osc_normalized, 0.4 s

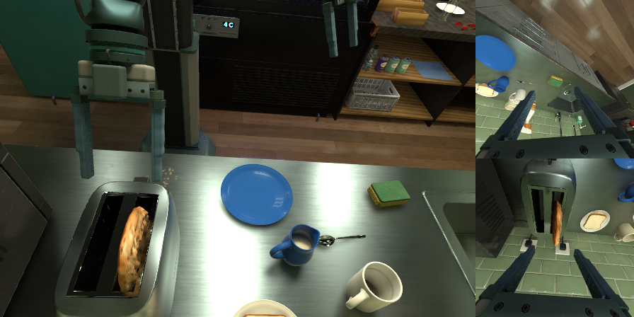R 861 120 1253, 57 1 -82, -1 100 0, 80. L 428 550 1241, 35 34 -87, -67 74 2, 80. Camera 1099 245 1569, -65 8 -76, 1 100 10

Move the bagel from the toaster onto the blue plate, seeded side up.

[0.182, 0.018, 0.010, 0.001, -0.011, -0.003, -1.00, -0.053, 0.120, 0.039, 0.044, -0.076, 0.124, -1.00]
